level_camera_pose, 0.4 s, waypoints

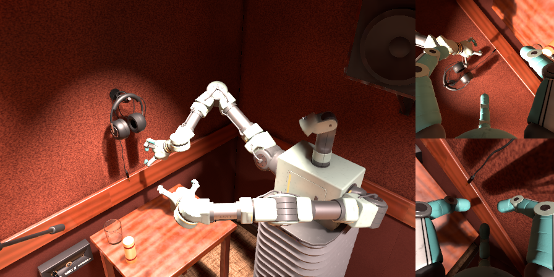R -275 995 1369, -67 62 41, 34 -24 91, 46, tips 0 -33 135, 26 15 133, -26 15 133. L -107 891 989, -22 47 86, 12 88 -46, 122, tips 0 69 146, 60 -35 146, -60 -34 146. Camera 1333, 0 55 84, 100 0 0
R431749592433562541534476591046t500500500i500500500m500500500 L473723497478547586512588454122t500500500i500500500m500500500

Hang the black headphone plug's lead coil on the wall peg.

R419764593434567534489447584041t500503498i497498498m504498498 Li499500500
